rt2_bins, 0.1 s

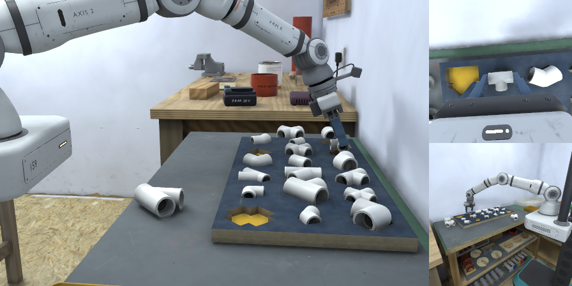R 806 308 78, 37 -4 -93, -10 -99 0, 55. Base. Camera 517 -832 349, -2 97 -24, 100 2 -1

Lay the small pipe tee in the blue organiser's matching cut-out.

0 128 128 127 128 128 126 149 128 128 128
